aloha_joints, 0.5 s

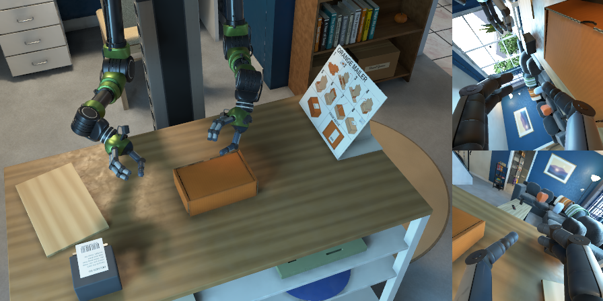R joints 27 5 97 61 -84 1, 650 -310 168, 97 18 -19, 25 -84 47, 31, tips 0 -24 146, 12 24 146, -12 24 147. L joints -13 7 102 14 -70 -56, 629 -29 178, 55 -81 -22, 22 39 -89, 46, tips 0 32 146, 12 -31 147, -12 -31 147. Torso joints 637. Base. Camera 1705 -360 1241, -68 22 -70, 33 94 -2
[-0.233, 0.128, 1.784, 0.245, -1.215, -0.973, 0.37, 0.000, 0.032, 0.146, 0.012, -0.031, 0.147, -0.012, -0.031, 0.147, 0.470, 0.094, 1.692, 1.063, -1.464, 0.023, 0.25, 0.000, -0.024, 0.146, 0.012, 0.024, 0.146, -0.012, 0.024, 0.147, 0.637, 0.000, 0.000, 0.000]

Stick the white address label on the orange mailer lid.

[-0.300, 0.079, 1.763, 0.431, -1.111, 0.053, 0.35, 0.000, 0.032, 0.146, 0.012, -0.031, 0.147, -0.012, -0.031, 0.147, 0.479, 0.158, 1.579, 0.840, -1.336, -0.157, 0.24, 0.000, -0.025, 0.146, 0.012, 0.024, 0.147, -0.012, 0.024, 0.147, 0.637, 0.000, 0.000, 0.000]
